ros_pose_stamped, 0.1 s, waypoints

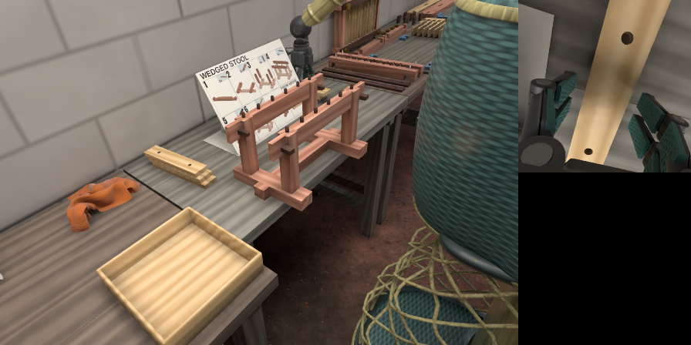R 804 -469 857, 0 0 -100, -9 -100 0, 76. Base. Camera 37 747 1438, 54 -61 -59, -79 -60 -10
pose: {position: {x: 0.8040, y: -0.4687, z: 0.8566}, orientation: {x: -0.999, y: 0.043, z: 0.001, w: 0.002}}
gripper: {position: 0.0759}
base: {forward: 0.0000, left: 0.0000, turn_left: 0.000}

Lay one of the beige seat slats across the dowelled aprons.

pose: {position: {x: 0.8034, y: -0.4683, z: 0.8530}, orientation: {x: -0.999, y: 0.043, z: 0.000, w: 0.002}}
base: {forward: 0.0004, left: 0.0000, turn_left: 0.000}
